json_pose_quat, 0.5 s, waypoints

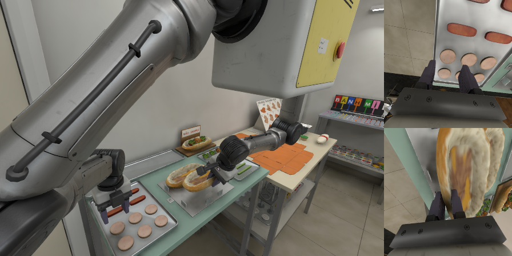R 160 6 89, 40 0 -91, 91 1 40, 17. L 257 345 74, 0 0 -100, 1 -100 0, 51. Camera -201 462 514, 69 -63 -35, -66 -75 4
{"right": {"position": [0.160, 0.006, 0.089], "rotation": [0.147, 0.689, 0.694, 0.146], "gripper": 0.017}, "left": {"position": [0.257, 0.345, 0.074], "rotation": [0.000, -1.000, -0.003, 0.000], "gripper": 0.051}}

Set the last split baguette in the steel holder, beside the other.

{"right": {"position": [0.160, 0.006, 0.041], "gripper": 0.015}, "left": {"position": [0.256, 0.345, 0.026], "rotation": [0.000, -1.000, 0.002, 0.001]}}
